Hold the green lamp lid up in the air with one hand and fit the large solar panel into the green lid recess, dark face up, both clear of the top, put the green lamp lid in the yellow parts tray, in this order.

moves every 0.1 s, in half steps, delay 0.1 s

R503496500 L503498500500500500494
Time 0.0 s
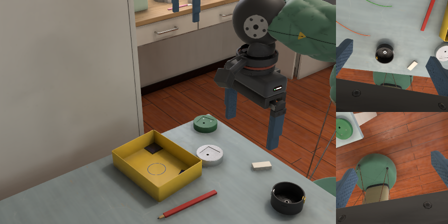C532 R505597548500600500451500587110e540564667 L531606399500600500451500587110e652568366

R505506494497498503500 L498502509501500498500
R508520484495494506497 L488510524503498497480
R513544469491488511500 L473522545505496494500
R519566453484484516497e487522494 L456534565508494491485e421514533
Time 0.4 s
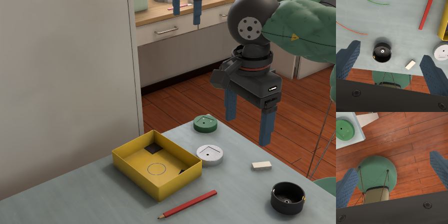C532 R506600546498600497448501586107e540565668 L529607403502600501450500587090e650568367

R522580446480480520500e485526496 L447542578509494486500e410516542
R526586441479478522500e484528494 L445544587509492486486e403520547
R527584439479478522500e481530492 L448544587510492488500e405526548
R529584438479478522495e479532488 L448546584510492488486e405530551
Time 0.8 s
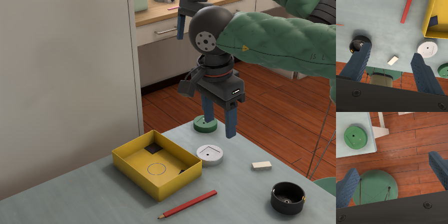C532 R510618534485598484436503577104e538570668 L517616419511599508445500584061e634570374

R527584437478478523500e478532486 L446544583510492488500e404534558
R526584438478478523500e477532484 L446544586510494488485e405536561
R529586438476478522500e474534478 L445544587510494488500e405540567
R529586438478476520496 L444544589510492488485e408544569
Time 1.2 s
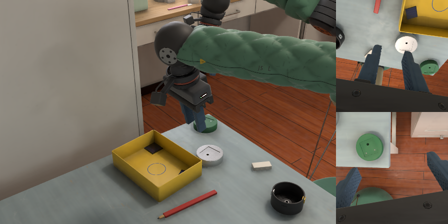C532 R515636522474591467425503566099e534576666 L506626436520597516441499581032e617575384

R527586439480480520500 L445544587510492488500e409546575
R528584442483482517500 L445546587510492488490e413548579
R524572452488488511500 L445546584509492489500
R518552466 L446546583509492489495
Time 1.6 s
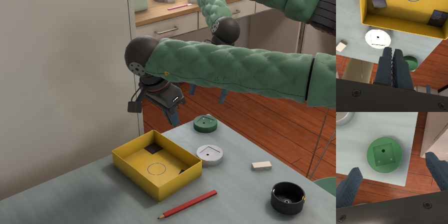C532 R520654510469582452416500555095e528582660 L493636455528593524437499577004e601582398

R511528483 L451554577508494491500
R508510494 L455562572505496494500e431558586
R504500498 L464560559e446548574
L475544539500500500500e461538559
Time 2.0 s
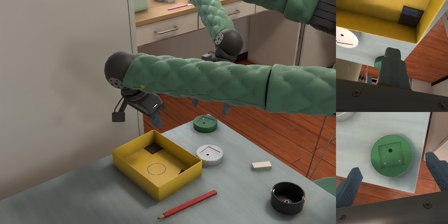C532 R521660507469581451416500554095e525585656 L483648470533590529434500575000e587592413

L489526519
L498510506
hold
hold
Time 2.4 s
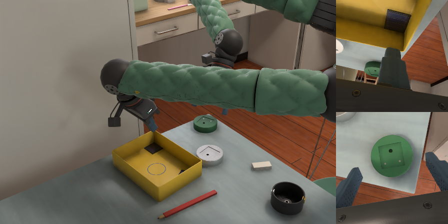C532 R521659507469581451416500554095e525585655 L480654474533590529434500575000e583596419

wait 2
R504496498 L503496500
R505494497 L506494500
L507494498
hold
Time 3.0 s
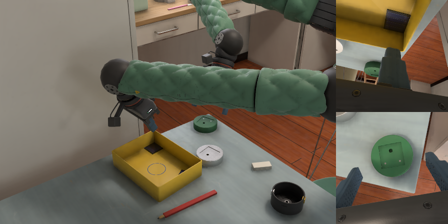C532 R522659507469581451416500554095e525585655 L480654474533590529434500575000e583596418

hold
hold
L502510501
L500526500
L500542500
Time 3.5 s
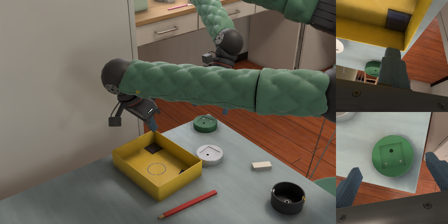C532 R522659507469581450416500554095e525585655 L480654474533590529434500575000e583596418

L500546500
L503546500e487532518
L503542500
L503530500
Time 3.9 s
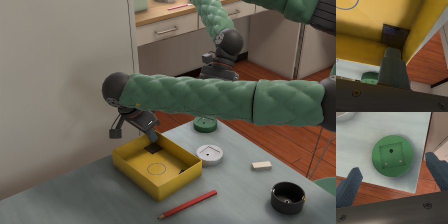C532 R522659507469581451416500554095e525585655 L480664474533590529434500575000e582601419

L504520498
L506506490
L510504482
L514504478
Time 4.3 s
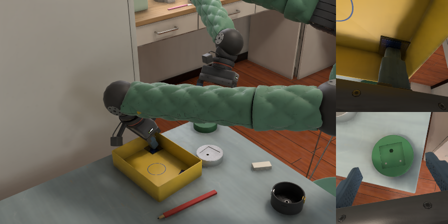C532 R522659507469581450416500554095e525585655 L480668474533590529434500575000e582604418

L515504476
L513504475
L513504475
L512504476
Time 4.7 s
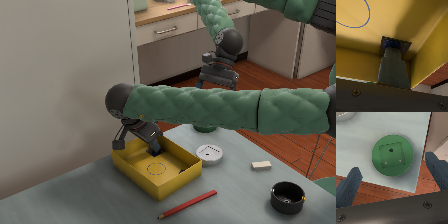C532 R522659507469581451416500554095e525585655 L482668469533590529434500575000e584604415

L512504479e499510502
L510504485e494506508
hold
hold
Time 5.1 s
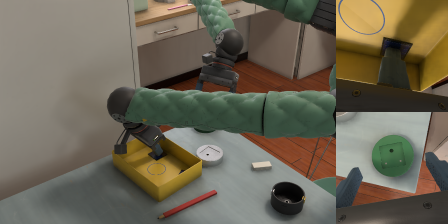C532 R522659507469581451416500554095e525585655 L483668466533590529434500575000e586603412

hold
L504494498
L504484498500500500540
L502480501500500500540
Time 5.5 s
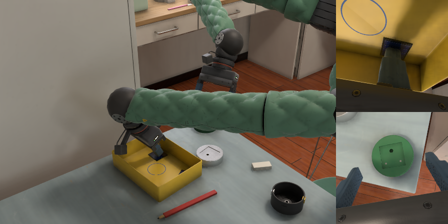C532 R522659507469581451416500554095e525585655 L483668465533590529434500575000e586603412

L502480504500500500540
L502488504499500502539
hold
L503496500
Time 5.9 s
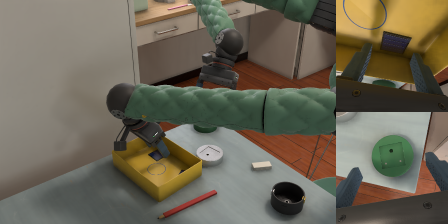C532 R522659507469581450416500554095e525585655 L483666466533590529434500575058e586602412

hold
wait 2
R501508493500504500500 L505504504
R496520486500506500500 L505510507500502500500
R491532479500506500500 L503514505
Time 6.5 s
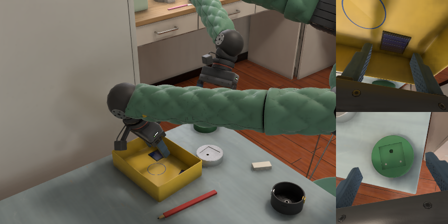C532 R521660506468581451417500555095e524585654 L483666466533590529434500575058e586602412

R487534478 L502512501
R488530480
R493524484
R498512490
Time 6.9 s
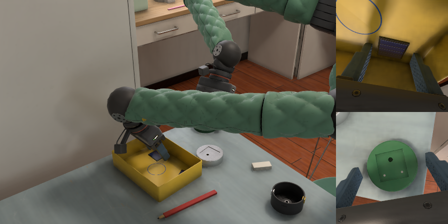C532 R518668502467581452418501557095e521588649 L483669467533590528435500576058e586604412

hold
hold
R503498500502500501467 L503498500500500500473
hold
hold
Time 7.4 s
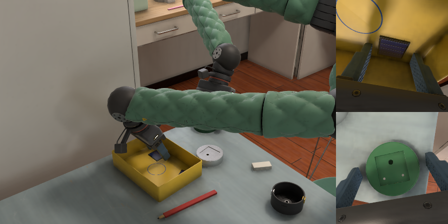C532 R518669501467581452418500557095e520589647 L483669467533590528435500576058e586603412

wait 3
L503496500500500500491
hold
hold
R504478498e500488500 L503486500
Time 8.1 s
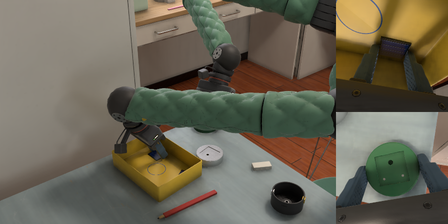C532 R518669501467581452418500557074e520589647 L483669467533590528435500576038e586604412

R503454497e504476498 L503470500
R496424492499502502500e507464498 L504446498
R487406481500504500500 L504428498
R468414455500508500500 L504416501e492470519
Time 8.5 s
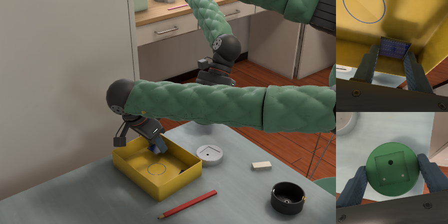C532 R517658500466581452418500558074e521584648 L483662467533590528435500576038e586601412

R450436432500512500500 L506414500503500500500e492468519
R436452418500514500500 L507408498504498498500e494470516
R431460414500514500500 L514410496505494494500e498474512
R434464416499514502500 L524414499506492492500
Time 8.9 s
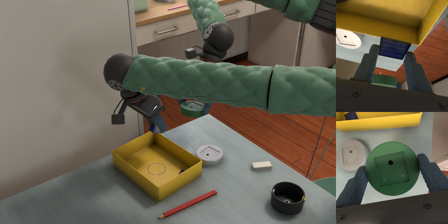C532 R506646486463581455423500564074e518575636 L484644467533589530434499575038e587592412

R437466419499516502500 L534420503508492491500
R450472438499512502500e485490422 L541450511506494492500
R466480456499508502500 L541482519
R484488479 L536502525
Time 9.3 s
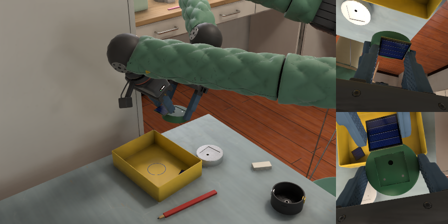C532 R494640472459581459430500571074e515570619 L490632468537586535430500572038e591586409

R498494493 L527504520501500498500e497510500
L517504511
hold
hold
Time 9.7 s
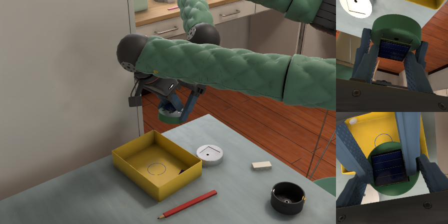C532 R492640470458581459430500572074e515569616 L495633471537586536430500571039e593586406

hold
R503498500504500498500 L503496500502500501500
R503498500507500495500
R503496500508502494500 L503498500501500498500
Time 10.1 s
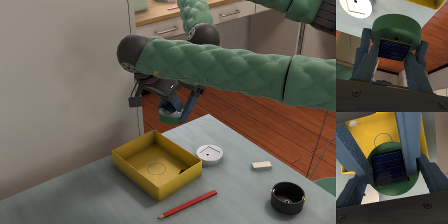C532 R492640470459582460430500572074e514569616 L495633471537585537430500571039e593586405

R504496501509500492500 L503500500503500497500
R504496501509500492500 L502500501505500497500
R503496500509500492500
R503498500508500494500 L503498500503500497500
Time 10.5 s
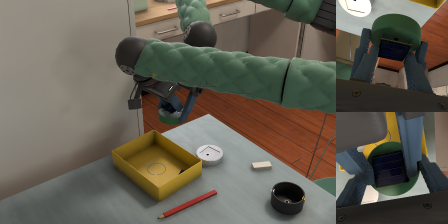C532 R493640470464586465430500572074e515568614 L495633472539584539430499571039e593588406

R504498501508500494500 L503498500
R504496501
hold
hold
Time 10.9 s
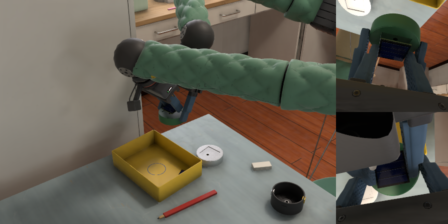C532 R493640470467589469430499572074e514567612 L494634472540583539430500571039e592589406

hold
L504500501
L506504502
L506506502500502500500
L504506501
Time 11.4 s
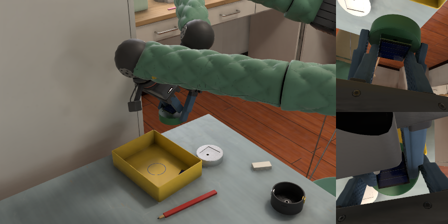C532 R493640470467589469430499572074e514567612 L495634472540583539430500571039e592589406

L504504501
L503502500
L503500497
hold
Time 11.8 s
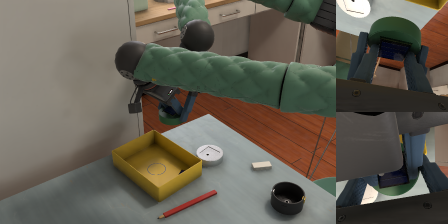C532 R493640470467589469430499572074e514567612 L495636472540583539431500572039e592590406

L501500496
hold
L501502498
L501502498
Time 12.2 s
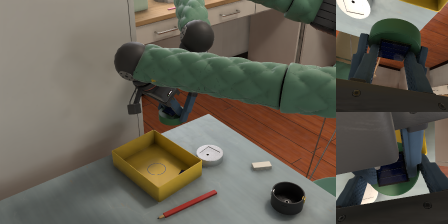C532 R493640470467589469430499572074e514567612 L495636472540583539431500572039e592590406

hold
L503502500
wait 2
L504496501
L506492502501500498500
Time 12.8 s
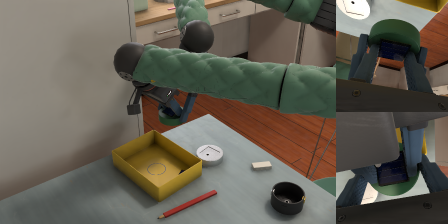C532 R493641470467589469430499572074e514567611 L494636472540583539431500572039e592590406

L506490502507500495500
L506490502511500491500
L506494500512500489500
L503498500508500491500
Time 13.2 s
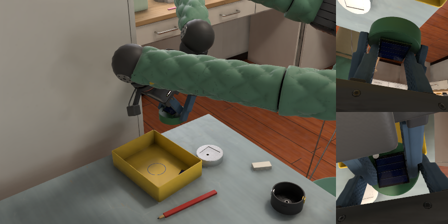C532 R493640470467589469430499572074e514567612 L495635472544579543431499572039e591592406

L503498500505500494500
L503498500
hold
L503500497
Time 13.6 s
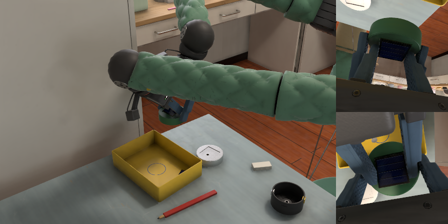C532 R493640470467589469430499572074e514567612 L495635472547576545431500572039e590594407

hold
L500500497
hold
hold
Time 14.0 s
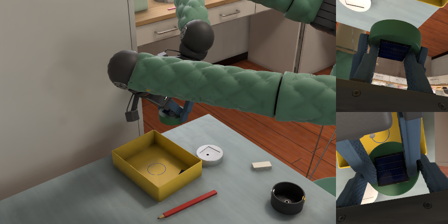C532 R493640470467589469431499572074e514567612 L494636472547576545431500572039e590595407

hold
L504498498500500500510
L503498500500500500508e489506517
L503498500
hold
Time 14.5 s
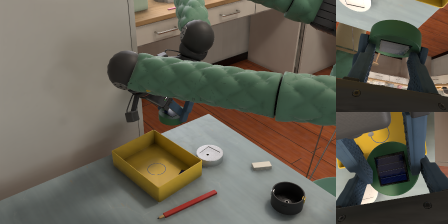C532 R493640470467589469430499572074e514567612 L494636471547576546430500572048e590594407

hold
hold
L500480497
L495462491
L476448472
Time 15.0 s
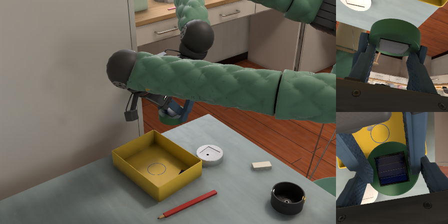C532 R493640470467589469430499572074e514567612 L494634471547576545431500572047e590593408

L457448451
L459456427e465496557
R500500497 L479470410e480494536
R494504485500502500500 L512474398e504488498
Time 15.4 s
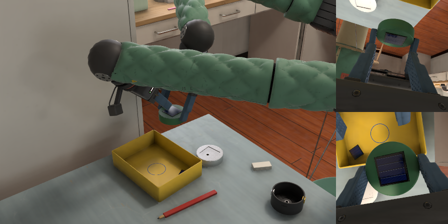C532 R493640470467589469430499572074e514567611 L486625460547576546430500572047e587590414

R486510467500504500500 L539474397e522480471
R474520444500506500500 L552474400e533476460
R463532429499510502500 L552478410e532480464
R460548433499510502500 L541482433e521488478
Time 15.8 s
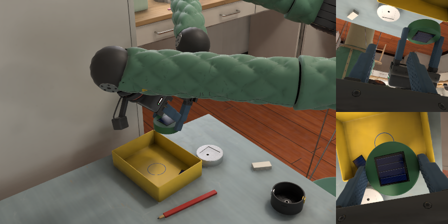C532 R488644462466589470433499574074e513568604 L493620439546576546430499572047e594583406

R465558442497508500500 L529488453e509494492
R477566462 L517492480
R485572477e487544453 L509494492
R496564486 L506496500
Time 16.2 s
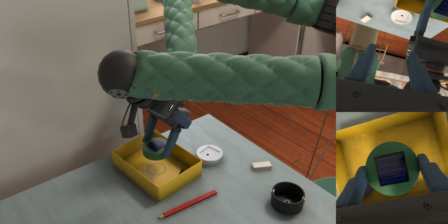C532 R481657452465589471437500577074e510574591 L498618431547576546430500572047e600579400

R499552492
R500534497 L503496500
R502522501
R502508501
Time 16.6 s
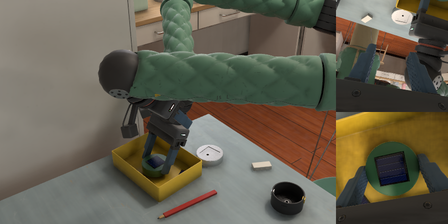C532 R480667450465589471436500577074e509579587 L498618431547576545430500572047e600579399

R503502500
hold
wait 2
R503500500500500500517
hold
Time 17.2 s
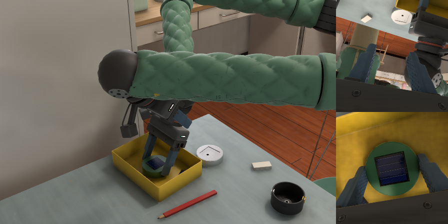C532 R481668450465589471436500577074e509580587 L498618431547576545431500572047e600579400

hold
hold
R503492500
R503476500
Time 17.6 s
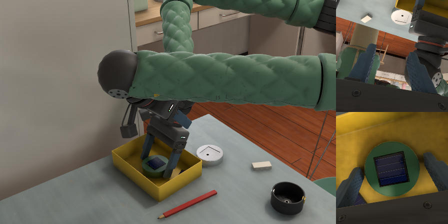C532 R480669450465589471436500577091e509580587 L498618431547576545431500572047e600579400

R503456500
R506426502
R510402506e509466505
R520392514e513458513
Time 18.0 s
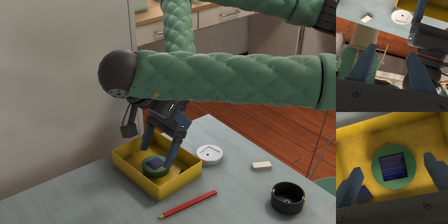C532 R481658450465589471436500577091e510577588 L498618431547576545431500572047e600579400

R527394520e513460516
R526418519
R518442513
R510472506
